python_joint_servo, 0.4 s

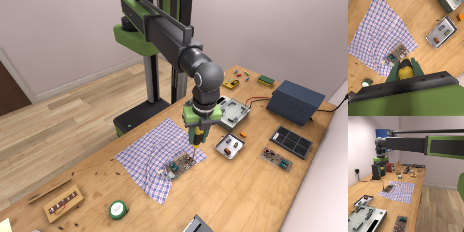R joints -69 265 0 -90 14, 326 735 165, 0 0 -100, -82 57 0, 33. Torso joints 682. Camera 654 931 646, -51 -49 -70, -71 70 3
arm.servo_j([-1.211, 0.265, 0.000, -1.572, 0.252])
arm.gripper.move(0.033)
torso.move(0.682)

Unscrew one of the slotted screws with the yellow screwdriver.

arm.servo_j([-1.211, 0.267, 0.000, -1.573, 0.252])
arm.gripper.move(0.000)
torso.move(0.678)
